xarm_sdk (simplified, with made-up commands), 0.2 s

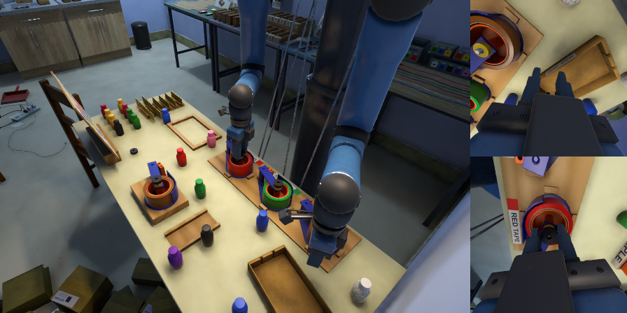R 237 -75 81, 0 0 -100, 96 28 0, 30. L 346 345 91, 0 0 -100, 87 50 0, 29. Base. Camera 701 482 694, -47 -59 -66, -78 62 0
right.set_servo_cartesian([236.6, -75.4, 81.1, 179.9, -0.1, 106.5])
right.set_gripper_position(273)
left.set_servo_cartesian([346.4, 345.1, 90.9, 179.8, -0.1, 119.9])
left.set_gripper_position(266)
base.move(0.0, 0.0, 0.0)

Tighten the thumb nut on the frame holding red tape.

right.set_servo_cartesian([235.7, -76.2, 80.0, 179.9, -0.1, 79.0])
right.set_gripper_position(0)
left.set_servo_cartesian([346.5, 345.1, 90.9, 179.8, -0.2, 119.9])
base.move(0.1, 0.0, 0.0)
